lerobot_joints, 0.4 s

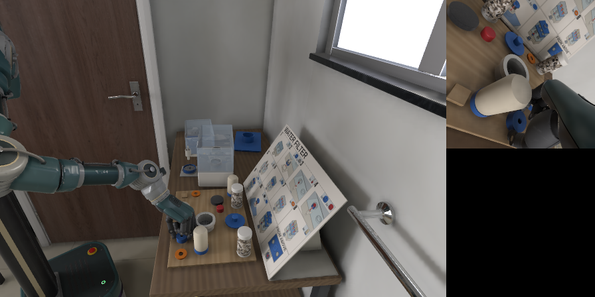R joints -18 61 -11 93 13 -57 70, 364 -537 24, -16 -18 -97, 73 -68 0, 18, tips 15 24 124, 15 70 125, 6 43 74, -10 40 66, -21 39 60. Torso joints 793. Base. Camera 138 -1043 628, 53 70 -49, 80 -60 0
{"j1.pos": -18.1, "j2.pos": 61.5, "j3.pos": -11.1, "j4.pos": 92.5, "j5.pos": 12.9, "j6.pos": -57.0, "j7.pos": 70.2, "grip.pos": 18, "thumb_x.pos": 15.3, "thumb_y.pos": 24.2, "thumb_z.pos": 124.3, "index_x.pos": 15.4, "index_y.pos": 70.1, "index_z.pos": 125.2, "middle_x.pos": 6.2, "middle_y.pos": 43.3, "middle_z.pos": 73.9, "ring_x.pos": -9.9, "ring_y.pos": 40.2, "ring_z.pos": 65.9, "little_x.pos": -21.0, "little_y.pos": 39.3, "little_z.pos": 59.5, "t1.pos": 793.4, "forward.pos": 0.0, "left.pos": 0.0, "turn_left.pos": 0.0}

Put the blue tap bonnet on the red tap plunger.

{"j1.pos": -18.1, "j2.pos": 61.5, "j3.pos": -11.1, "j4.pos": 92.5, "j5.pos": 12.9, "j6.pos": -57.0, "j7.pos": 70.2, "grip.pos": 0, "thumb_x.pos": 16.3, "thumb_y.pos": 37.2, "thumb_z.pos": 121.1, "index_x.pos": 17.4, "index_y.pos": 57.3, "index_z.pos": 121.9, "middle_x.pos": 6.2, "middle_y.pos": 43.3, "middle_z.pos": 69.7, "ring_x.pos": -9.9, "ring_y.pos": 40.2, "ring_z.pos": 61.7, "little_x.pos": -20.2, "little_y.pos": 39.3, "little_z.pos": 55.3, "t1.pos": 793.4, "forward.pos": 0.1, "left.pos": 0.0, "turn_left.pos": 0.0}
